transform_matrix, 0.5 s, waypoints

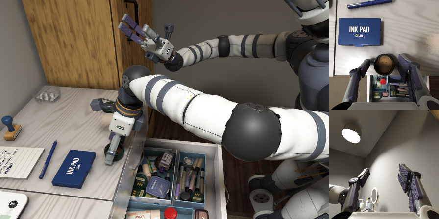R 569 -37 581, 40 58 70, 83 -56 -1, 74. L 605 159 314, 34 0 -94, 1 -100 0, 72. Camera 409 630 812, 10 -80 -60, -99 -12 1
right matrix: -0.383 0.831 0.403 0.569 -0.591 -0.556 0.585 -0.037 0.710 -0.014 0.704 0.581; gripper: 0.074
left matrix: 0.939 0.014 0.344 0.605 0.014 -1.000 0.004 0.159 0.344 0.000 -0.939 0.314; gripper: 0.072

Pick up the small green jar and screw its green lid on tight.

left matrix: 0.938 0.014 0.346 0.604 0.014 -1.000 0.004 0.159 0.346 0.001 -0.938 0.313; gripper: 0.050
